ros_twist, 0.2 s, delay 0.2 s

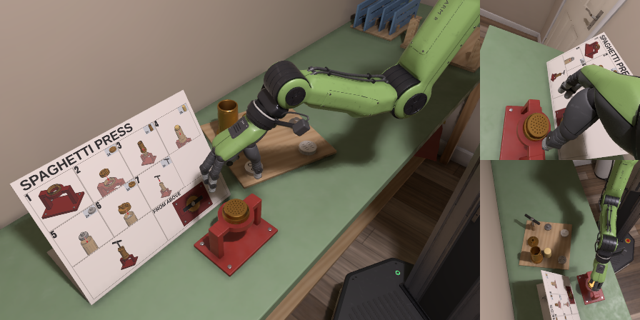R 569 -172 208, 0 0 -100, 100 -6 0, 83, tips 15 -2 125, 23 97 126, 6 94 126, -10 38 82. Base. Camera 756 366 796, -25 -68 -68, -94 35 -1

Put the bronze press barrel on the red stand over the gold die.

twist: {linear: {x: 0.000, y: 0.000, z: 0.000}, angular: {x: 0.00, y: 0.00, z: 0.00}}
gripper: {position: 0.096}
thumb: {thumb_x: 0.000, thumb_y: 0.000, thumb_z: 0.000}
index: {index_x: 0.000, index_y: 0.000, index_z: 0.000}
middle: {middle_x: 0.000, middle_y: 0.000, middle_z: 0.000}
ring: {ring_x: 0.000, ring_y: 0.007, ring_z: -0.004}
cmd_vel: {linear: {x: 0.000, y: 0.000}, angular: {z: 0.00}}
